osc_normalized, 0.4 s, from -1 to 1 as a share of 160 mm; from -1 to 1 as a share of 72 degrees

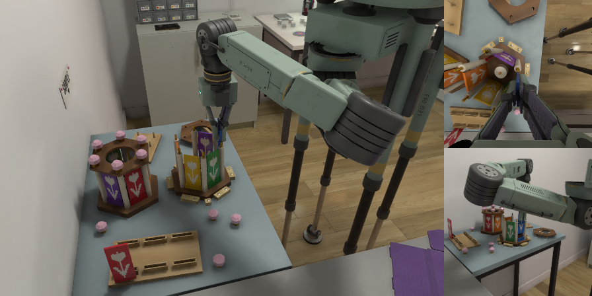R 500 -128 149, 0 0 -100, -90 44 0, 3. Base. Camera 958 420 617, -53 -61 -59, -76 66 -1

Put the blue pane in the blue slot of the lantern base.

[0.000, 0.000, -0.104, 0.000, 0.000, 0.000, 1.00, 0.000, 0.000, 0.000]
